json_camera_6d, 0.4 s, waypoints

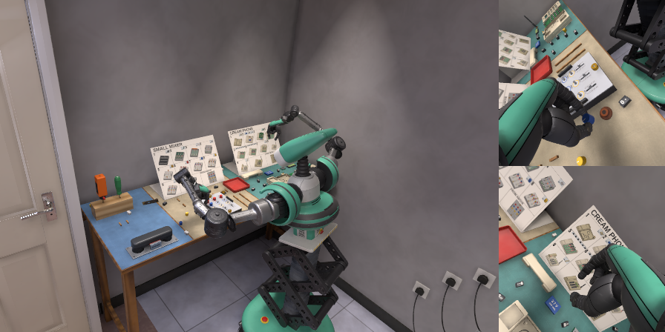R 146 -176 2082, -11 88 45, -88 -30 38, 13, tips 15 28 124, 15 67 126, 7 44 74, -10 40 66, -21 39 59. L -241 199 1701, -9 89 45, -76 24 -61, 4, tips 15 -34 124, 16 -60 125, 7 -44 65, -10 -41 58, -22 -40 52. Base. Camera 1065, 8 -89 -45
{"right": {"position": [0.146, -0.176, 2.082], "rotation": [-0.470, 0.357, -0.807, -0.876, -0.301, 0.377], "gripper": 0.013, "thumb": [0.015, 0.028, 0.124], "index": [0.015, 0.067, 0.126], "middle": [0.007, 0.044, 0.074], "ring": [-0.010, 0.040, 0.066], "little": [-0.021, 0.039, 0.059]}, "left": {"position": [-0.241, 0.199, 1.701], "rotation": [0.645, 0.394, -0.654, -0.759, 0.235, -0.607], "gripper": 0.004, "thumb": [0.015, -0.034, 0.124], "index": [0.016, -0.060, 0.125], "middle": [0.007, -0.044, 0.065], "ring": [-0.010, -0.041, 0.058], "little": [-0.022, -0.040, 0.052]}, "base": [0.000, 0.000, 0.000]}

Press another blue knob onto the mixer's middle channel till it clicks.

{"right": {"position": [0.146, -0.176, 2.082], "rotation": [-0.469, 0.357, -0.808, -0.876, -0.300, 0.377], "gripper": 0.012, "thumb": [0.015, 0.028, 0.124], "index": [0.015, 0.067, 0.126], "middle": [0.006, 0.043, 0.074], "ring": [-0.010, 0.040, 0.066], "little": [-0.021, 0.039, 0.059]}, "left": {"position": [-0.188, 0.160, 1.791], "rotation": [0.505, 0.430, -0.749, -0.859, 0.165, -0.485], "gripper": 0.000, "thumb": [0.016, -0.042, 0.122], "index": [0.017, -0.052, 0.123], "middle": [0.007, -0.045, 0.063], "ring": [-0.010, -0.041, 0.057], "little": [-0.021, -0.041, 0.052]}, "base": [0.000, 0.000, 0.000]}
